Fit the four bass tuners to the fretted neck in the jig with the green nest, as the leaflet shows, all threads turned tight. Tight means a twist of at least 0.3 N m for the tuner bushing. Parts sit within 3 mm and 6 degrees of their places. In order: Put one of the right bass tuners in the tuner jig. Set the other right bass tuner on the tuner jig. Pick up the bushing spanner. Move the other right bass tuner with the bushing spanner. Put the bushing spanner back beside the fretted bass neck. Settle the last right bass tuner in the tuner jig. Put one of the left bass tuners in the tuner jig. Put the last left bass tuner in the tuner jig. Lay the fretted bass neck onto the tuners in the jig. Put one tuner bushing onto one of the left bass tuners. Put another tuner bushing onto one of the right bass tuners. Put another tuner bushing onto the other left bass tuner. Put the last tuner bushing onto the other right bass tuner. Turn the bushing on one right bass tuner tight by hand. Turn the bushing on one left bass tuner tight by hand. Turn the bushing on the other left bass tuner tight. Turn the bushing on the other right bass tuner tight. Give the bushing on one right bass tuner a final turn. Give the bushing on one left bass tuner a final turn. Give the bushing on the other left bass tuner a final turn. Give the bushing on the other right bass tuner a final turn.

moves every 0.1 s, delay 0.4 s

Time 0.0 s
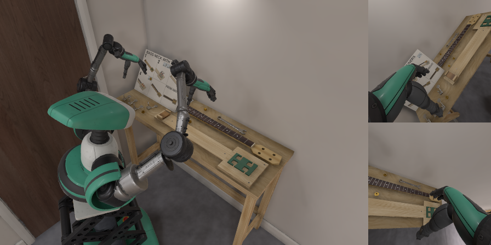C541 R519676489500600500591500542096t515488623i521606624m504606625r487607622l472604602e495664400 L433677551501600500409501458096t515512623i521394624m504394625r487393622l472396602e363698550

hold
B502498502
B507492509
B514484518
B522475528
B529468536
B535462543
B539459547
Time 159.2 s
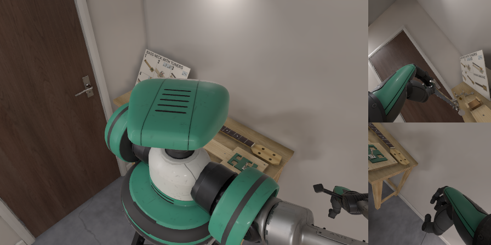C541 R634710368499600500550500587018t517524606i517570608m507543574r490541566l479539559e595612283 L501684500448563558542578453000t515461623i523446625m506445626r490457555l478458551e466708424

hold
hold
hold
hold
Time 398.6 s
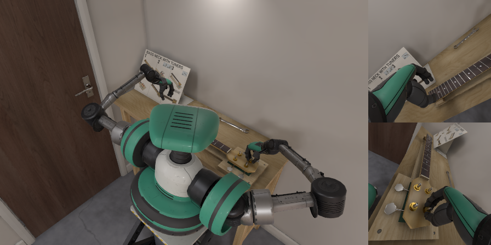C541 R586746456500600500468500595009t514535624i524560625m506559626r490543556l478542551e611669356 L476705539500600500432500427033t515477624i523429625m506429625r490460566l479461560e398686472

R498501499500548500500
R498501500500555500500
R497501500500561501500
R498501501500563501500e490504557
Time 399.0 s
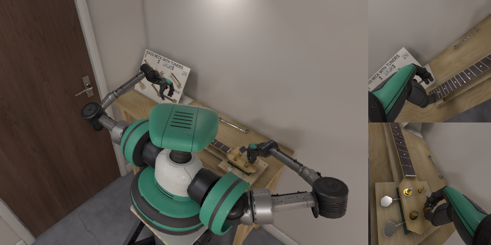C541 R585746456500600499512501599010t514535624i524560625m505559625r490543556l478542551e612675355 L476705539500600500432500427033t515477624i523429625m506429625r490460566l479461560e398686472

R498502501499563501500e484500561
R498502501499562500500
R498502501498562500500e476495554
R498503501498562500500e471479550
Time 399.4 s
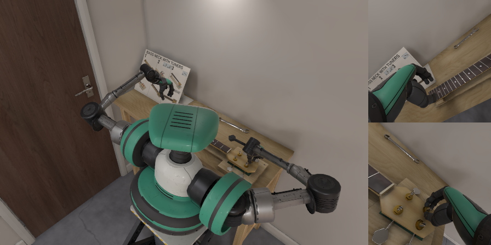C541 R585746456499600500584501554010t515535624i524560625m505559625r490543556l478542551e610678371 L476705539500600500432500427033t515477624i523429625m506429625r490460566l479461560e398685472

R499503501498562500500e466466546
R500503501499562500500e470475535
R500502501500548500500
R500502501500525500500
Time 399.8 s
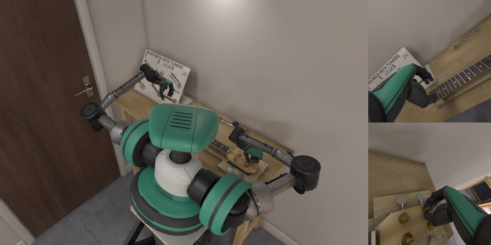C541 R585745456499600500596501473009t515535624i524560625m505559625r490543556l478542551e601675392 L476705539500600500432500427033t515477624i523429625m506429625r490460566l479461560e398685472

hold
Rt507512496m500491495
hold
Rt505509497i498495498m500493497
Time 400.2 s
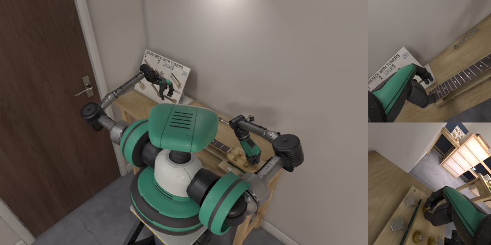C541 R585745456500600500562500421009t514535624i524560625m505559625r490543556l478542551e593670402 L476705539500600500432500427033t515477624i523429625m506429625r490460566l479461560e398686472

R501501500t502503499i499498499m500498499
R501498500501496500500t500499500i500501500m500501500
R500491500501475500500t500499500i500501500m500502500
R500483500501453500500t500498500i500502500m500503500e509475480
R500479500501441500500t500498500i500502500m500503500e511469470 Le499501500
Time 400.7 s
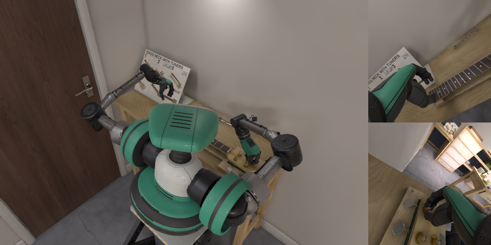C541 R585745456500600500561500421010t514535624i524560625m506559625r490543556l478542551e593670402 L476705539500600500432500427033t515477624i523429625m506429625r490460566l479461560e398686472

R500480498501439499500t501497500r500498504l501498503e515472461
R498489496500439499500r500499503l500499503e518482456
R496494495501439499500r500498507l501498505e520490450
R496499494501439500500m501501500r500499504l500499503e520498445
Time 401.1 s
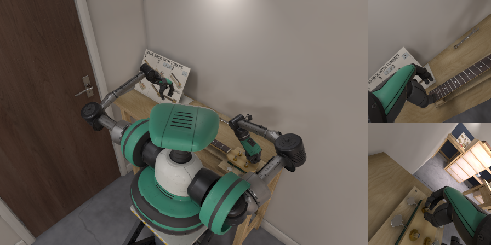C541 R585740457499600500593501463014t514533624i524562625m506562625r490543556l478542551e596662395 L476705539500600500432500427033t515477624i523429625m506429625r490460566l479461560e398685472

R496499494501439500500l500500502e519503440
R496499494501439500500i499500500r500500502l500500502e515509441
R496499494501440500500r500500502e510511447
R498499495501448500500r500500502e506510459
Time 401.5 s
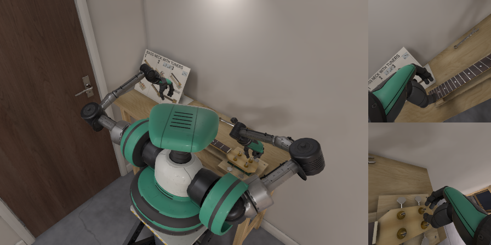C541 R584737455500600500593500536017t515531624i524563625m506563625r490541561l478540555e604657376 L476705539500600500432500427033t515477624i523429625m506429625r490460566l479461560e398686472

R499500497501456500500r500500502l500500502e503507473
R499500498501460501500
R500500498501462501500e504516488
R500499498501463501500r500499501l501499501e507528492
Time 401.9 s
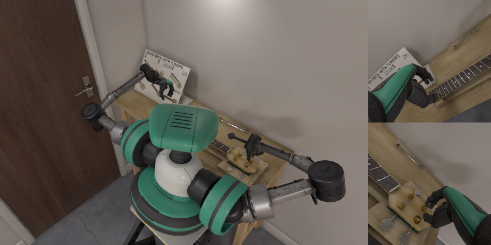C541 R582737452500600499528501596018t515531624i523563625m507563625r490541564l478540558e608660355 L476705539500600500432500427033t515477624i523429625m506429625r490460566l479461560e398686472

R500501497500464500500e509539496 Le500499501
R500501497500459500500e508545504
R500502496500453500500e506543514
R498500497500447500500
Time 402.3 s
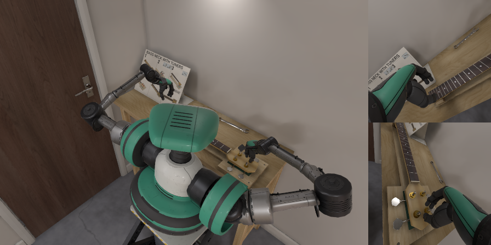C541 R581737452500600500480500598018t515531624i523563625m507563625r490541565l478540559e610666350 L476705539500600500432500427033t515477624i523429625m506429625r490460566l479461560e398686472

R496500497500442500500
R495500497499439500500e496509549
R495501496499438500500e492504553
R495500497499438500500e488499554
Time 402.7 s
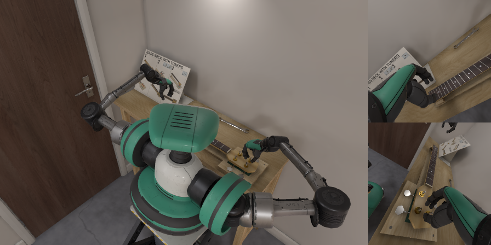C541 R580737450501600500422500563018t515531624i523563625m507564625r490540566l479539560e612682355 L476705539500600500432500427033t515477624i523429625m506429625r490460566l479461560e398686472

R496500499499438500500e484495554
R498503501499438499500e481495551
R499507501500438498500e480494546
R499512501500438498500e479486539
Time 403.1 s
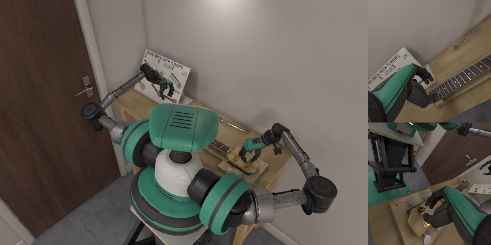C541 R579737449500600501400500493018t515531624i523563625m507564625r490540566l479539560e610684374 L476705539500600500432500427033t515477624i523429625m506429625r490460566l479461560e398685472

R499516500500438498500e479479533
R500516500499449498500e483484524
R500513500499471498500
R501508500
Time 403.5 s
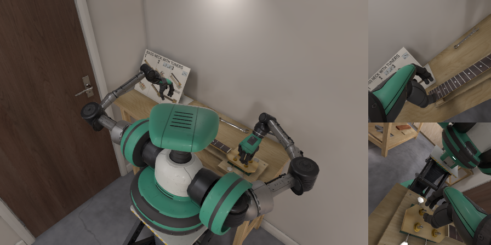C541 R578739449499600501440500420018t515531624i523563625m507564625r490540566l479539560e602681391 L476705539500600500432500427033t515477624i523429625m506429625r490460566l479461560e398686472

R501503500
R501501499
R500500499500500500500
hold
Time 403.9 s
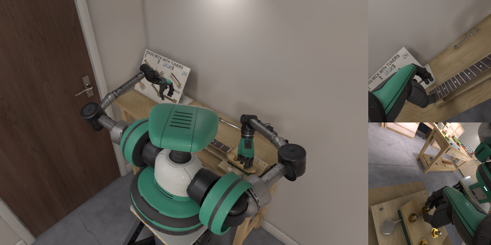C541 R578745449499600500493500400018t515531624i523563625m507564625r490540566l479539560e598678398 L476705539500600500432500427033t515477624i523429625m506429625r490460566l479461560e398686472

Rt500501500i500499500m500498500
Rt500504500i500496500m500496500
R500501500m500496500
Rt500499500i500495500m500495500
R500501500t501501500i500499500m500499500
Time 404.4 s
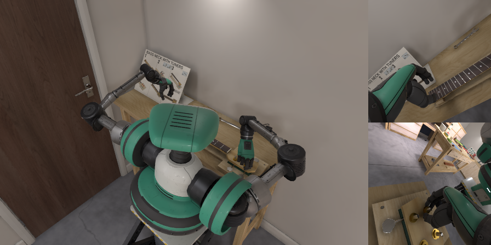C541 R578745449499600500493500400017t515531624i523563625m507563625r490540566l479539560e598678397 L476705539500600500432500427033t515477624i523429625m506429625r490460566l479461560e398686472

Rt501507498i500497499m499497499r500500499l500501498
R501501501500503500500m499498499r500500497
R501501501500521500500t501508498m500497499l500500497
R501501500500544500500t501508498i499496499m500497499r500500497l500500497e510506486
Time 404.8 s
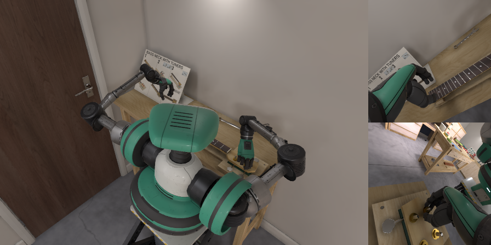C541 R578745448500600500493500400014t515531624i524560626m507560626r490540566l479539560e598678398 L476705539500600500432500427033t515477624i523429625m506429625r490460566l479461560e398686472

R502501499500558500500t501508498i499495498r500500497
R502501499500562500500t502509497m500496498r500500497l501501498e519505467
R502501499500562501500t502511497i499494498r500500497l501501498
R502500499500563501500e520499454
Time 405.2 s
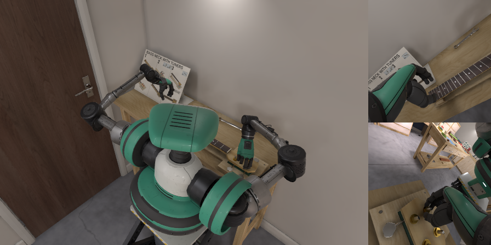C541 R578745449500600500456500410011t514533624i524560625m506559625r490540563l479539556e600679395 L476705539500600500432500427033t515477624i523429625m506429625r490460566l479461560e398686472

R502500498500563501500t503512496i498494498m500495498r500501498l500500498
R501500498500563500500
R501500498500562501500t504512497i498493498m500494498r500501498l500500498e510492445
R501500498500561501500
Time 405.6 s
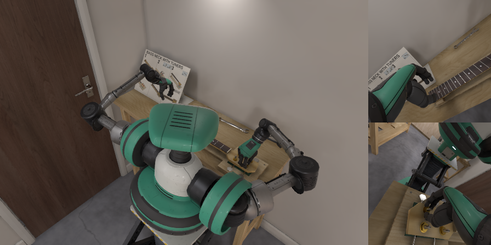C541 R578746449500600500407500464010t513534624i524559625m506559624r490540560l479540554e607681381 L476705539500600500432500427033t515477624i523429625m506429625r490460566l479461560e398685472

R500500498501556501500
R499500498501550501500t503512496i499491497m499493498r499501498l500501499e499484466
R498500498500545501500
R498500499500540501500
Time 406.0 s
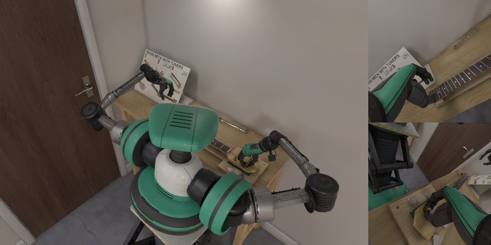C541 R578746448500600499412501547010t514535624i523560625m506560625r490541558l479540552e612678360 L476705539500600500432500427033t515477624i523429625m506429625r490460566l479461560e398685472

R498500499500537501500e498490491
R497500498500535501500r500501499e501506493
R497500498499539500500e503520496 Le499502501
R498501499499544500500
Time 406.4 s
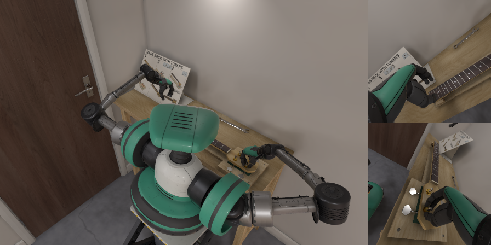C541 R578746448500600500457500590010t514534624i524560625m506558625r490542556l478541551e611670350 L476705539500600500432500427033t515477624i523429625m506429625r490460566l479461560e398686472

R498500499499550501500
R497501499500555501500
R497501500500559500500
R498501501499561500500e494502561
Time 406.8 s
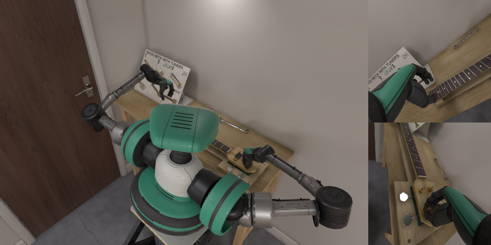C541 R578746448500600499510501600009t514535624i524560625m506559625r490542556l478541551e612675349 L476705539500600500432500427033t515477624i523429625m506429625r490460566l479461560e398687472

R498501501499562500500
R498501501499563500500t504513496i498491497r500501500e484507561
R498501501499562501500e480497555
R498502501498562501500e474475551
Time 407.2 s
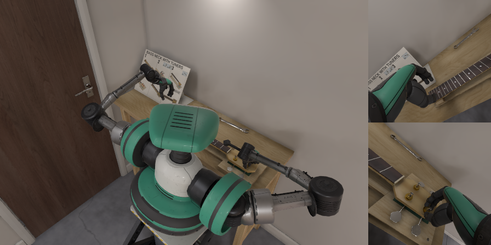C541 R578746448499600500577500563009t514534624i524560625m506558625r490543556l478541551e611677366 L476705539500600500432500427033t515477624i523429625m506429625r490460566l479461560e398686472

R498502501498559500500e470465545
R498501501498550500500e473469533
R499501501499541500500e478477523
R498502500499535501500e473469520
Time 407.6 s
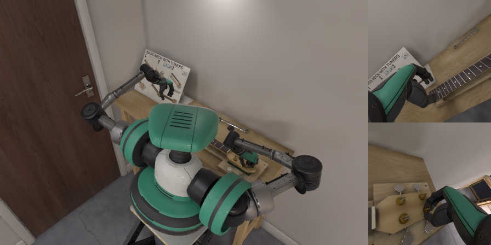C541 R578746448499600500596501473009t514534624i524559625m505558625r490543556l478541551e603674388 L476705539500600500432500427033t515477624i523429625m506429625r490460566l479461560e398686472

R499502500500528501500e468462518
R499501500500516501500e476470510
hold
hold
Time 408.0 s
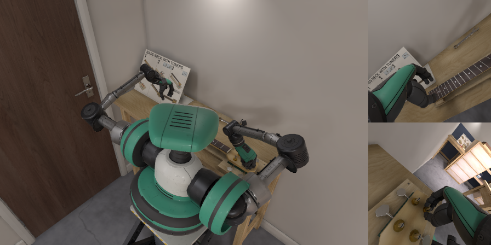C541 R578745449500600499567500426009t514534624i524559625m506558625r490543556l478541551e593662399 L476705539500600500432500427033t515477624i523429625m506429625r490460566l479461560e398686472

R500502500500500500500
Rt503511497i498493498m500496499
R499500500t501504499i499497499m500499499
R499498500500497500500t500499500i500501500m500501500
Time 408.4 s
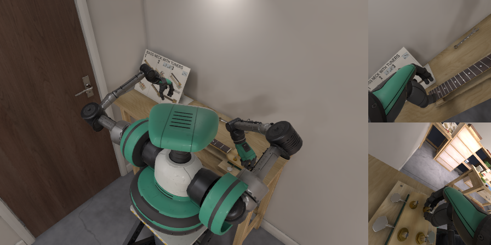C541 R578745449500600500560500420009t515534624i524559625m506558625r490543556l478541551e587655402 L476705539500600500432500427033t515477624i523429625m506429625r490460566l479461560e398686472

R499493500500478501500t500499500i500501500m500502500e508498490
R500488499501456500500t500498500i500501500m500502500e518499479
R500488499502442500500t500498500i500501500m500501500e521494470
R499494499501439500500m500503500r500499502l500499502
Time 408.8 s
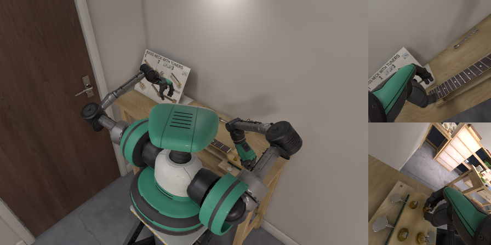C541 R578745449500600500561500421011t514534624i524561625m505558625r490543556l478541551e587654402 L476705539500600500432500427033t515477624i523429625m506429625r490460566l479461560e398686472

R499499499501439499500r500497503
R500500499501439499500t501499500m501502500r500496505l501498505e517489458
R500499499501438500500m501501500r500499506l501499503
R500499498501438500500r500500505e527511440
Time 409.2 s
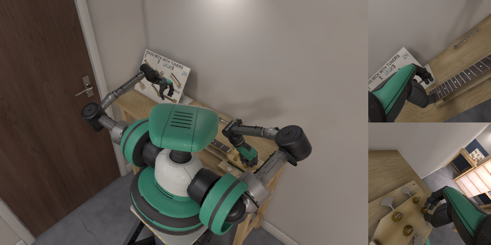C541 R578742448499600500598501479015t514531624i524562626m505561625r490543556l478541551e594652392 L476705539500600500432500427033t515477624i523429625m506429625r490460566l479461560e398686472

R500499498501439500500i499500500m500501500r500500503l500500502e530528435
R502500498501440500500r500500502
R502499499502447500500r500500502
R502499500502455500500l500500502e502504469
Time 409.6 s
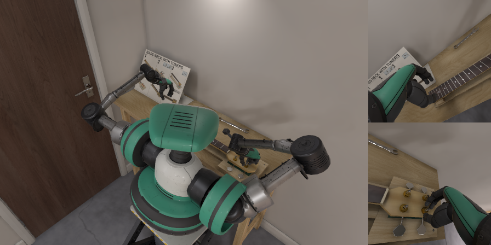C541 R577742448500600499580501561017t515531624i524563626m506563625r490540563l479539556e602651373 L476705539500600500432500427033t515477624i523429625m506429625r490460566l479461560e398686472

R501500500501460501500
R502500501501464501500r500500501
R503499502501467501500l501500501e504511492
R503499502501469500500e510531491
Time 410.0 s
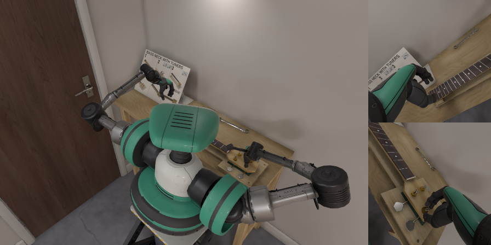C541 R578742448500600499517501598017t515531624i523563626m506563625r490540565l478539558e608658354 L476705539500600500432500427033t515477624i523429625m506429625r490460566l479461560e398686472

R502500500501469500500e512543492
R502500500501463500500e510547499
R502500500500456500500e508543510
R502501500500450500500
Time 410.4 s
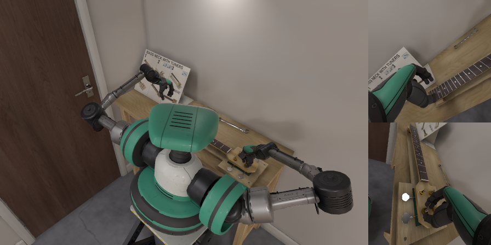C541 R578742448500600499465501594017t515531624i523563626m506563625r490540566l479539559e609662350 L476705539500600500432500427033t515477624i523429625m506429625r490460566l479461560e398686472

R501501501500445500500
R500500502501440500500e497509549
R499500501500438499500
R499500501500438499500e488503556
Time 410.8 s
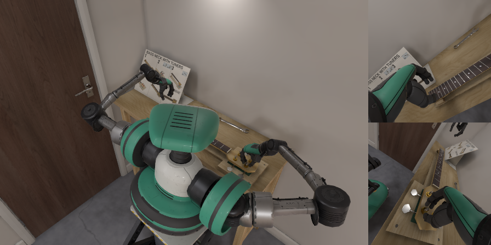C541 R578742448500600500417500556017t515531624i523563626m506563625r490540566l479539559e612679354 L476705539500600500432500427033t515477624i523429625m506429625r490460566l479461560e398687472

R499501501500438499500e484500555
R500501501500438499500e480492553
R500501501500438498500
R499501501500438497500e479492539
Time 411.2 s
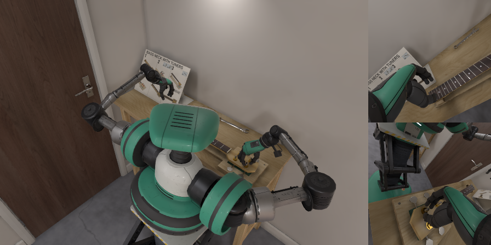C541 R578742448499600501403499474017t515531624i523563626m506563625r490540566l479539559e610682374 L476705539500600500432500427033t515477624i523429625m506429625r490460566l479461560e398686472

R499506500500438497500e481492532
R500508501500447497500e483484524
R501509500500468498500e490488513
R501507500
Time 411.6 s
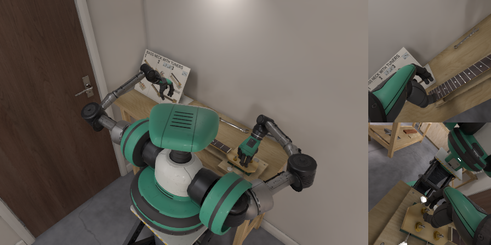C541 R578742449498600501447499415017t515531624i523563626m506563625r490540566l479539559e602681391 L476705539500600500432500427033t515477624i523429625m506429625r490460566l479461560e398686472

hold
hold
hold
Rt500501500i501498500m500499500
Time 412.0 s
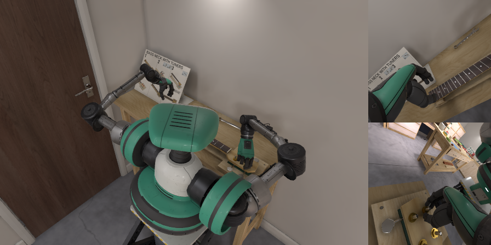C541 R578745449499600500493500400017t515531624i523563626m506563625r490540566l479539559e598677397 L476705539500600500432500427033t515477624i523429625m506429625r490460566l479461560e398686472

Rt500504500i500495500m500495500
hold
Rt500499500i500494500m500495500
Ri500498499m500495500
Rm500495500
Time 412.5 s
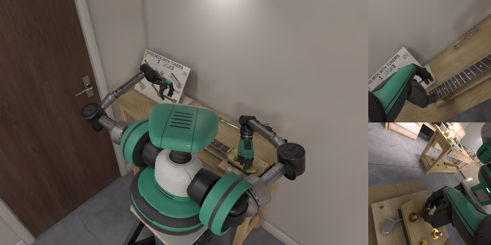C541 R577745449499600500493500400016t515531624i524562626m506562625r490540566l479539559e598677398 L476705539500600500432500427033t515477624i523429625m506429625r490460566l479461560e398686472

R502502501m500495500
Rt500505499i499495499m500499499
Rt501510498i499492499m500497498r500500497l500500498
Rt501515496i498490498m500495497
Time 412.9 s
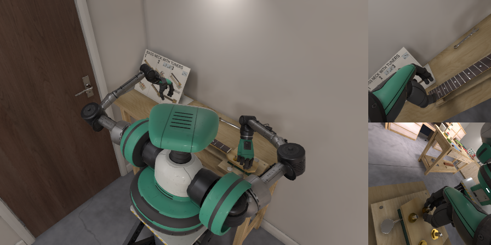C541 R577745448499600500493500400013t515530624i524560626m506556626r490540566l479539559e598677398 L476705539500600500432500427033t515477624i523429625m506429625r490460566l479461560e398686472

R502502501500502499500i498490497m499494497r500500497l501500497
R502502501500519499500t501514496i498489496m499492496r500500497l501500497
R502502501500542499500r500500497e509506487
R502502501501558500500t503514496r500500497l500500498
R503501500501562500500i498491497r500500497l500500498e519503469
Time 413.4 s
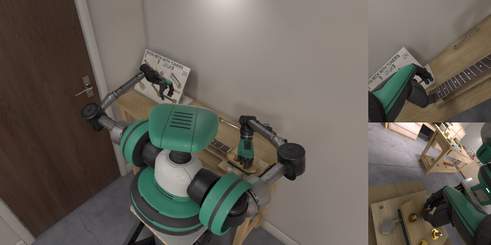C541 R578745448499600499492499400010t515532624i524559626m506556626r490540563l479539557e598677398 L476705539500600500432500427033t515477624i523429625m506429625r490460566l479461560e398686472

R503501499500563500500
R503501499500563500500t505514496m500494497r500501497l500501498e521501453
R503501499500563500500e519498448
R503501498500563500500
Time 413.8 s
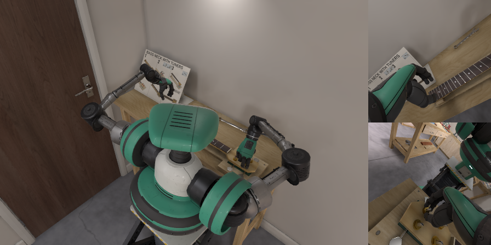C541 R578745449499600500432500427009t512532624i524557626m506555625r490540560l479539554e603679390 L476705539500600500432500427033t515477624i523429625m506429625r490460566l479461560e398686472

R503501498500563501500t506514496r499501499l500501499e511493443
R502501497500562501500
R501500497500557501500e501482456
R501500497500550501500t507513496i498490497r500501499l500501499
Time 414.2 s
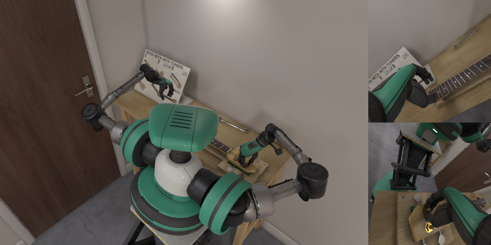C541 R578746449500600500401500514009t512533624i524557626m506556625r491541557l479540552e610679371 L476705539500600500432500427033t515477624i523429625m506429625r490460566l479461560e398686472

R500500497500544501500
R499500497500539501500
R498500497500536501500e496486492
R497501497499534500500r500501499e500501493
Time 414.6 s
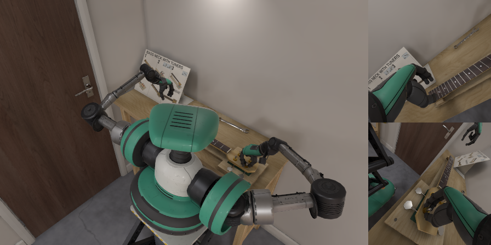C541 R578746449500600500437500578009t513534624i525558626m506557626r490542557l478542551e612673354 L476705539500600500432500427033t515477624i523429625m506429625r490460566l479461560e398686472

R497501497499535500500t507512496i497489495e503518494 Le499500500
R497501497499540500500e504528499
R498501498500546500500
R497501498500552501500
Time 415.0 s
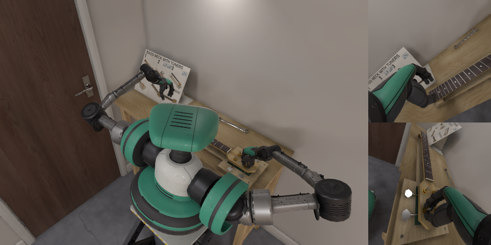C541 R578746448500600500476500597009t513534624i525558626m506557626r490542556l478542551e611668350 L476705539500600500432500427033t515477624i523429625m506429625r490460566l479461560e398686472

R497501499499557501500e500501544
R497501499499561501500
R496502500499562500500e490501566
R496502500499562500500e486506563
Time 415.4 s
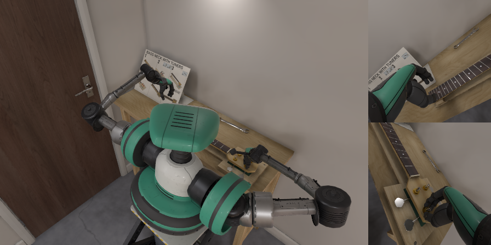C541 R579746448500600500536500593009t515534624i525559626m506557626r490543556l478542551e612676353 L476705539500600500432500427033t515477624i523429625m506429625r490460566l479461560e398686472

R497502501499562500500e481504560
R497502501499562501500e477488553
R497502501498562500500e470469550
R497502501498556500500e469465541
